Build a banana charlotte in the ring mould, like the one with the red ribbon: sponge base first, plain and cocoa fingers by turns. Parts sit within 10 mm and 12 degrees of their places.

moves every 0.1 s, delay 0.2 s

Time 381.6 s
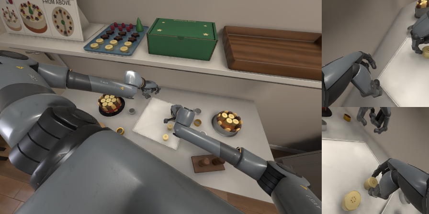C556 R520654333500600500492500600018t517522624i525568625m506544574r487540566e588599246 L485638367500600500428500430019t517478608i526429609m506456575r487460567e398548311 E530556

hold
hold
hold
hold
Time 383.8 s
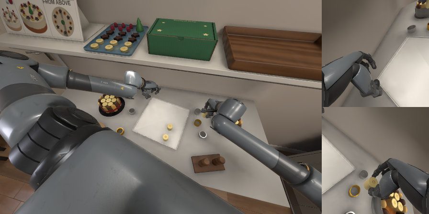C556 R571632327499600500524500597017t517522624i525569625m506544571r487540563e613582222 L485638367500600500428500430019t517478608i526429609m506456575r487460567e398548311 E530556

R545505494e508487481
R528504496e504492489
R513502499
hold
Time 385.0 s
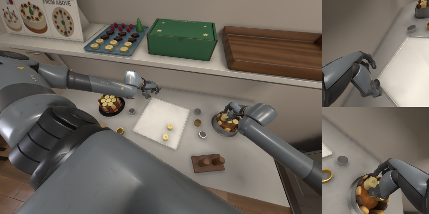C556 R594637324501600499524500597017t517522624i525569625m506544571r487540563e616578215 L485638367500600500428500430019t517478608i526429609m506456575r487460567e398548311 E530556

R501516501
R500516501
R501514501
R501511501
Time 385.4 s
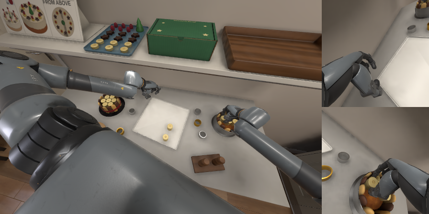C556 R594646325501600499524500597017t517522624i525569625m506544571r487540563e614582216 L485638367500600500428500430019t517478608i526429609m506456575r487460567e397548311 E530556

R500507500
R500503500
hold
hold
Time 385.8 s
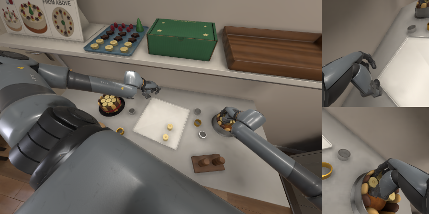C556 R594648325501600499524500597017t517522624i525569625m506544571r487540563e613584216 L485638367500600500428500430019t517478608i526429609m506456575r487460567e397548311 E530556

hold
hold
Rt500501500i500499500
Rt500499500i500501500
Rt500498500i500501500
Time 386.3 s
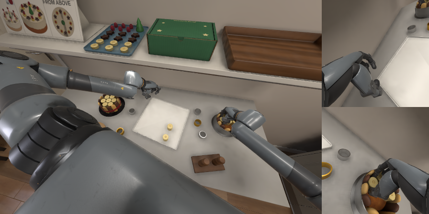C556 R595648325501600499524500597018t517522624i525569625m506544571r487540563e613584216 L485638367500600500428500430019t517478608i526429609m506456575r487460567e397548311 E530556

Rt500498500i500502500
Rt500497500i500503500
Rt500498500i500504500m500500501r500500501
Rt500499500i500502500m500500502
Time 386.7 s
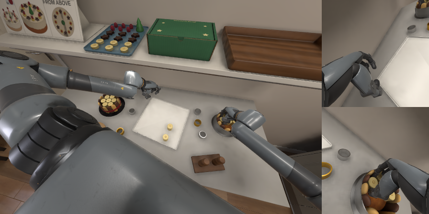C556 R595648325501600499524500597022t516519624i526572625m506544571r487540563e613584216 L485638367500600500428500430019t517478608i526429609m506456575r487460567e398548311 E530556

Rm500500503r500500502
Rt500501500r500500502
Rr500500502
Rm500500501
hold
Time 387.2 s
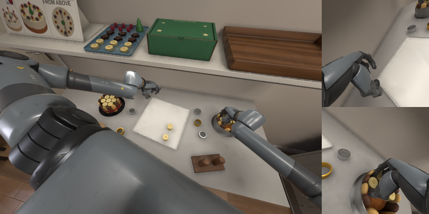C556 R595648325501600499524500597022t517520624i526573625m506544574r487540566e613584216 L485638367500600500428500430019t517478608i526429609m506456575r487460567e398548311 E530556

R500496500
R500491500
R500483500
R498477500
R494482499500497500500e506488501
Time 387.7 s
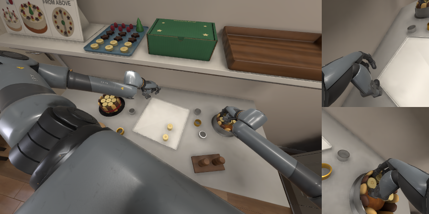C556 R595643325501600500524500597022t517520624i526573625m506544575r487540566e614582215 L485638367500600500428500430019t517478608i526429609m506456575r487460567e397548311 E530556

R487490498500492500500
R470493497500481500500
R455492496500471500500
R445492495500465501500
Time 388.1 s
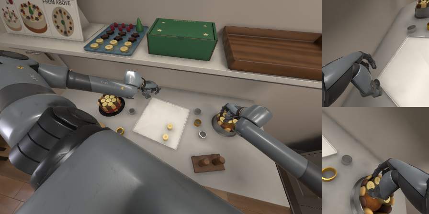C556 R588638324501600500510500600022t516520624i526573625m506544575r487540566e616578216 L485638367500600500428500430019t517478608i526429609m506456575r487460567e397548311 E530556

R441494495499462501500
R440497495499461501500
R438500495500461501500
R439503495500467501500
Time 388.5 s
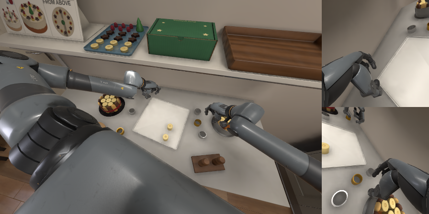C556 R560636322501600500450500586022t516520624i526573625m506544575r487540566e617573223 L485638367500600500428500430019t517478608i526429609m506456575r487460567e398548312 E530556

R440506494500474501500
R439510494499484501500
R440512494499494500500
R443514494
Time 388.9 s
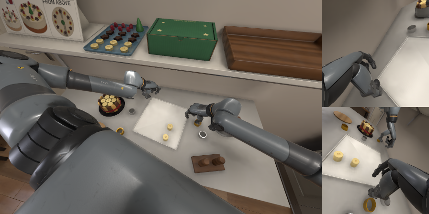C556 R533639319500600500424500565022t516520624i526573625m506544575r487540566e612576237 L485638367500600500428500430019t517478608i526429609m506456575r487460567e397548311 E530556

R448515494
R464511496
R481506498501500501500e490507507
R493503499e497501503
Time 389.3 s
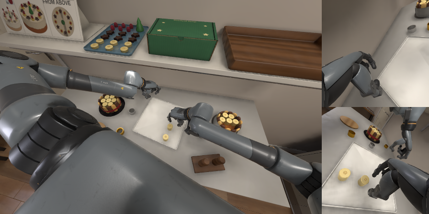C556 R515645318501600500424501565022t516520624i526573625m506544575r487540566e602587244 L485638367500600500428500430019t517478608i526429609m506456575r487460567e398548311 E530556

Re500500500
hold
hold
hold
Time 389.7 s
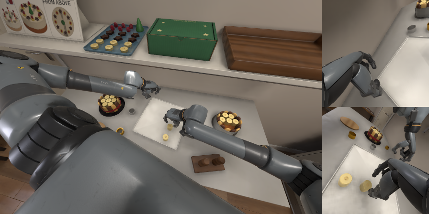C556 R513645318500600500424500565022t516520624i526573625m506544575r487540566e601587245 L485638367500600500428500430019t517478608i526429609m506456575r487460567e397548311 E530556

R500506500t500496500i500504500
R500512499t500495500
R500515499
R500516500
R500515500
